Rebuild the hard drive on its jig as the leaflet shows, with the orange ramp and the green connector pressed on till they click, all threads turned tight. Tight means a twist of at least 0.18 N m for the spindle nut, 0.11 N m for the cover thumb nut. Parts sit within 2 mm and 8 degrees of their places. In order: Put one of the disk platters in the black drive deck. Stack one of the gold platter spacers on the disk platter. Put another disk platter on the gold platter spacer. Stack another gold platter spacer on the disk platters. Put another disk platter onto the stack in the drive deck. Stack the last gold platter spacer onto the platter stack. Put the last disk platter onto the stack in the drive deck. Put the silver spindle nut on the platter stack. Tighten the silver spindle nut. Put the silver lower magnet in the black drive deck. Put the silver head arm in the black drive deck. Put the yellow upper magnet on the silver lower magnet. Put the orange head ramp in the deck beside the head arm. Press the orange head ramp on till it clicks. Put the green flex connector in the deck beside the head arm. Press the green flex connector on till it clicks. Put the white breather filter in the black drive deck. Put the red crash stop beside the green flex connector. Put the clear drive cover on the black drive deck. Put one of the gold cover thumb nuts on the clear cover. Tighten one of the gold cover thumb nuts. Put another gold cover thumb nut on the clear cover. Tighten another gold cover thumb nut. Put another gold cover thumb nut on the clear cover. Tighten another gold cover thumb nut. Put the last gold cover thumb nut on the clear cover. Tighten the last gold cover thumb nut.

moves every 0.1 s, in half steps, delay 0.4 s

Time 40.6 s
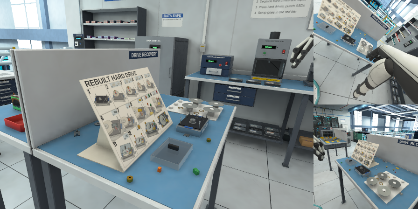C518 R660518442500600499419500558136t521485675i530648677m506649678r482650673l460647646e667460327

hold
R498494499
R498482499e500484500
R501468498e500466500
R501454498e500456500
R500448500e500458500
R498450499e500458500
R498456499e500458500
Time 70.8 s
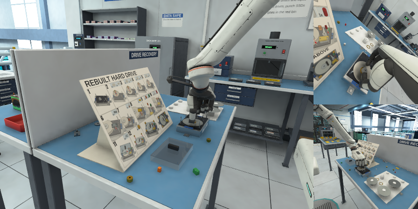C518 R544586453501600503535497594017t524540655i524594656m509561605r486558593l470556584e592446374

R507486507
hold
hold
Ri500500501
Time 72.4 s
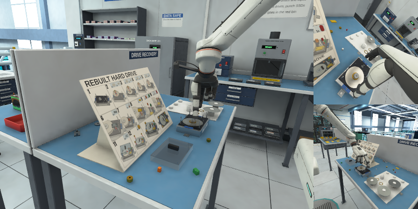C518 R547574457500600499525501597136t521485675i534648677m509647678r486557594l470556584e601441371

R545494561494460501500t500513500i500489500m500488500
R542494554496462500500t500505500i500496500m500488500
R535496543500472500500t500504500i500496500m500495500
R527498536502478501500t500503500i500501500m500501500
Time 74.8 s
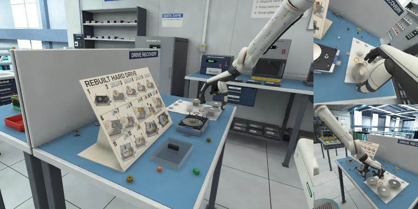C518 R578579497499600500433499574103t521504676i533628678m509629678r486557594l469555585e618450396

R500510496
R500522496
R500526496
R499518497
R499514497
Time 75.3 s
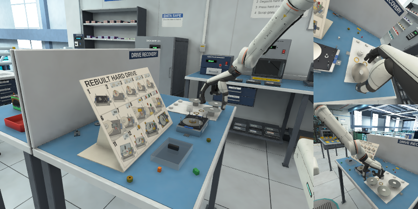C518 R578580497499600500433499574103t521504676i533628678m509629678r486557594l469555585e618450397

R501512498
hold
hold
hold
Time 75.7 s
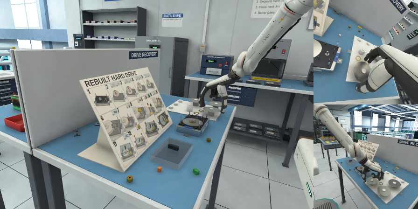C518 R578584497499600500433500574103t521504676i533628678m509629678r486557594l469555585e618452399

hold
R499498497
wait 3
Rt500506500i500494500m500495500
hold
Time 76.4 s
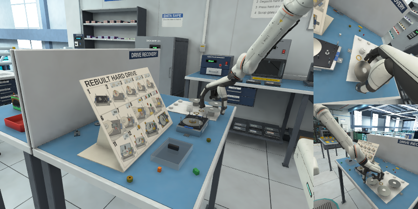C518 R578586497499600500433499574103t521504676i533628678m509629678r486557594l469555585e618452400

Ri500495500m500495500
Rt500505500i500495500m500495500
Rt500505500i500495500m500495500
Ri500495500m500495500
Rt500501500i500499500m500499500
Rt500505500i500498500m500499499r500500498l501500498
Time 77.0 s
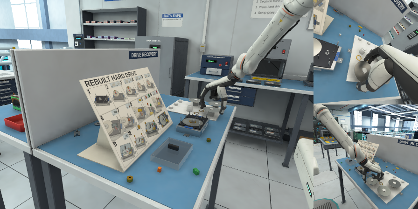C518 R578586497499600500433499574092t521510676i533623678m509624678r486557594l469555585e618452400

Rt500507500i500497500m500498499r500500496l501501496
Rr500500496
R501494498t501507500i500496500m500497500r500500496l501501496
R501484498r500500496l501501497
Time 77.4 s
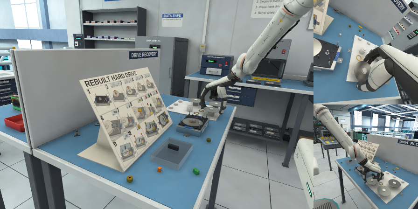C518 R578586497499600500433499574088t521511676i534620678m509620678r486557594l469555585e618452400

R497478493r500500496l500501497
R491476485500498500500r500501496l500501497
R482478472500494500500r500501496l500501497
R474474463500492500500
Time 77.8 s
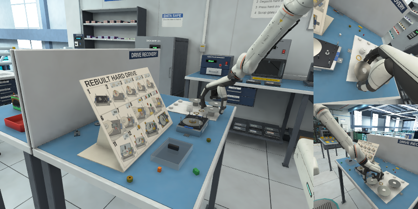C518 R578585497499600500433499574087t521512676i534620678m509620678r486557588l470557579e618452399

R463472449498490499500t500507500i499496500r499501497l500501498
R451470434497488501500
R443474425497486501500
R439480420498482499500r500502499
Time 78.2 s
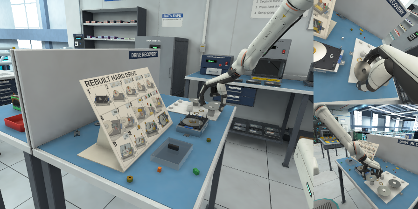C518 R575580493499600500431499572087t521512676i534620678m509620678r486558584l470558576e618450396

R437486416498482499500
R435490415499482502500
R434498417499484502500
R436506420499484502500
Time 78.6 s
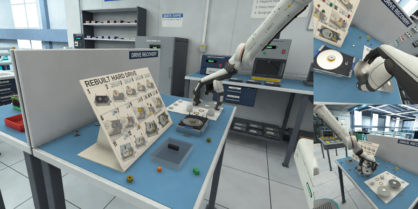C518 R564575479500600500424500565087t521512676i533620678m509620678r486558582l469559575e616444386

R447514434499486502500
R467524458499492502500
R481532477499496502500
R494536491
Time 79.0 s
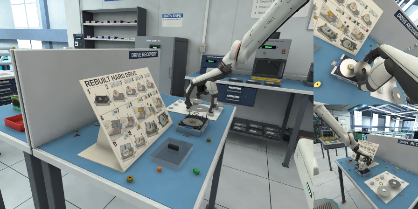C518 R548574458500600500415500553087t521512676i533620678m509620678r486560582l469559574e613440375

R501526498
R503510499
hold
hold
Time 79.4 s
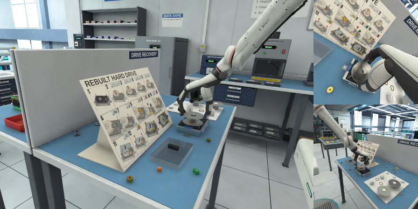C518 R543579452500600500413500550087t521512676i533620678m509620678r486560582l469559574e611441376

R500498500
hold
hold
hold
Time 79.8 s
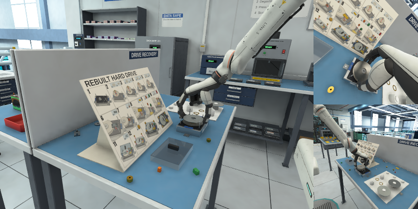C518 R543582452499600500413500550087t521512676i533620678m509620678r486560582l469559574e609442378

R502502501
R501504503499500502500
hold
R501500498
R501502498
R501506498
R501510498
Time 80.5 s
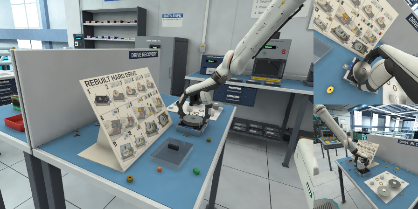C518 R543583453499600500413499550087t521512676i533620678m509620678r486560582l469559574e609442379

R501510498
hold
hold
hold
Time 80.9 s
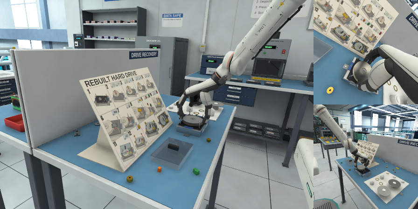C518 R543583453499600499413499550087t521512676i533620678m509620678r486560582l469559574e609443380

hold
hold
Rt500503500i500498500m500499500
Rt500499500i500499500m500499500
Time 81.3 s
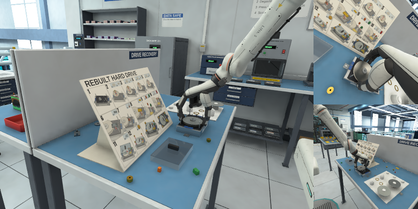C518 R543585453499600499413499550088t521510676i534620678m509620678r486560582l469559574e608443381

Ri500501500m500501500
Rt500499500i500502500m500502500
Rt500498500i500503500m500503500
Rt500497500i500503500m500503500
Rt500496500i500504500m500504500
Rt500498500r500497504l500499502
Rr500496505l501497507
Rr500498509
Rl500500504
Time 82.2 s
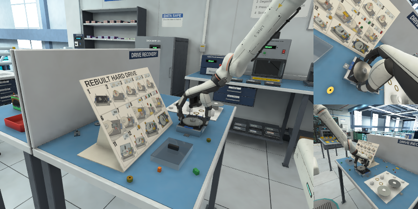C518 R543585453499600499413499550094t521508676i534623678m509623678r486560582l469559574e608443381

Rr500501505l500500502
R503492499r500500503l500500503
R503482499l500500502
R501470498t500501500l501499502
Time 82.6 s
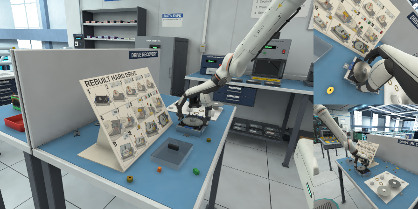C518 R543585453499600499413499550097t521507676i534626678m509626678r486556588l470556580e608443381

R501460498r500500501
R503456507500504500500
R507456523498512499500
R506466525498514499500
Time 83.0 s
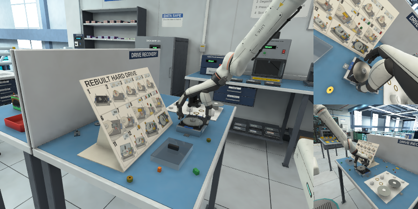C518 R543583453499600499413499550098t521507676i534626678m509626678r486557593l469556584e609443380

R503482514
hold
hold
hold
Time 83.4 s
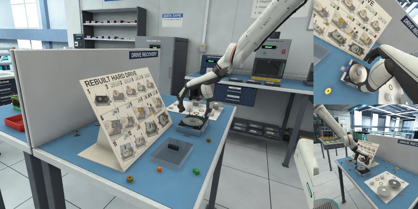C518 R544573456499600499416500555097t521507676i534626678m509626678r486557594l470555585e612440374

Rt500497501i498504501m499492499
Rt500491501i495511501m498469487
Rt500483500i491517500m499442456
Rt501482498i491517497m501448437
Rt500487498i493510497m502472446
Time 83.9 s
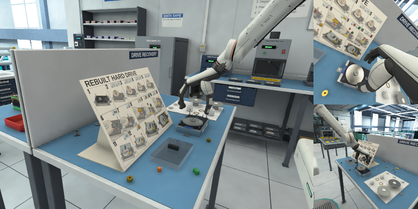C518 R544572457499600499417500556097t521507676i534626678m509626678r486557594l470555585e612440374

hold
Rm500499491
hold
Rm500500499
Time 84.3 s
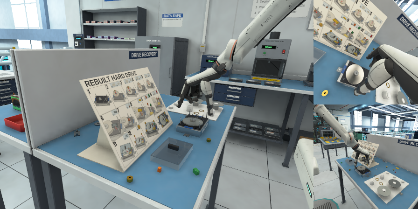C518 R544572457499600499417500556094t521489676i524644678m508564623r486557594l470555585e612440374

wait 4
R515498533498516499500t501507501i500498500
R530498566498530496500t501512501i500492500
R536498579498534496500t500515501i500491500
R534498578499536497500t500513500i500492499
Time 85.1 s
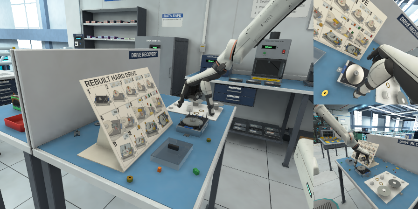C518 R544572457499600499417500556097t521485675i521644678m509562606r486557594l470555585e612440374

R532498574499536497500t500513500i500491499
R529500567501534498500t500512500i500489500
R526504564501532498500t500513500i500488500
R524506560501530498500t500511500i500487500
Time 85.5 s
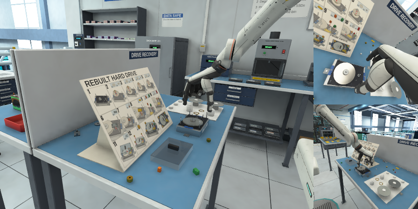C518 R551572472501600496433503575075t522501677i522633678m509562606r486557594l470555585e611442380

R525510555502532497500t500510497i500488495
R520514543502530497500t500509492i500488487
R514518535503528499500t500510484i501488480
R512522531504528500500t501507485i502490484
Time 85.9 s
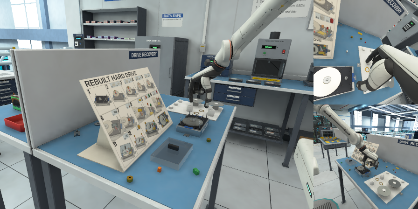C518 R555573485501600495451505587055t522514677i522620678m509562606r486557594l470555585e610445385

R510522530506528499500t500503491i502492492
R508522529504528498500t501506493i500497498
R505530522504528498500t501505495i500497500
R502536515507528497500t501503496
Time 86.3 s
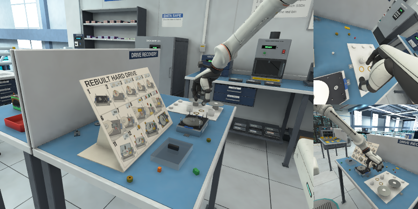C518 R559577495500600495472505596032t522528665i522602661m509562606r486557594l470555585e608448391

R498538511508528498500t501501499
R495538508507526500500t500501500
R496542507506526499500t500503500
R496532502506518499500
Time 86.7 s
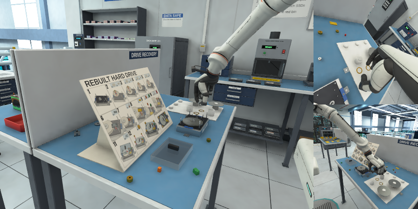C518 R560583500500600497492503600023t523534655i524597657m509561606r486557594l470555585e604453396

R498512499504508498500
hold
R501496498
hold
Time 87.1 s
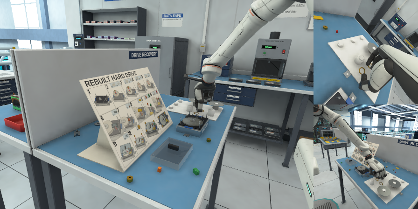C518 R559592503500600501511499599021t523536655i524596657m509561606r486557594l470555585e598458400

hold
R501500498
R501510498
R501520498
